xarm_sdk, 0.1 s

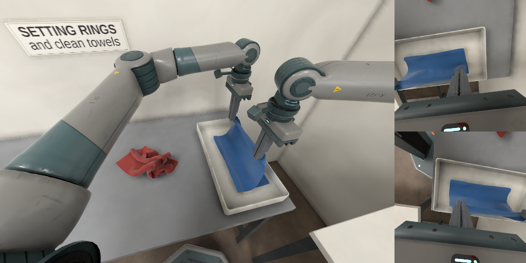R 459 -133 973, 1 1 -100, 91 41 1, 2. L 659 -46 972, 0 0 -100, 91 40 0, 2. Base. Camera 138 14 1351, 72 14 -68, 18 -98 0
right.set_servo_cartesian([458.9, -133.1, 973.5, 179.2, -0.4, 113.9])
right.set_gripper_position(14)
left.set_servo_cartesian([658.7, -46.2, 972.2, -179.7, 0.0, 113.9])
left.set_gripper_position(16)
base.move(0.0, 0.0, 0.0)

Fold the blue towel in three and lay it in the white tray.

right.set_servo_cartesian([464.6, -152.8, 925.4, 179.8, -0.1, 113.4])
right.set_gripper_position(0)
left.set_servo_cartesian([667.1, -64.5, 925.1, -179.8, 0.1, 113.8])
left.set_gripper_position(0)
base.move(0.0, -0.1, 0.0)
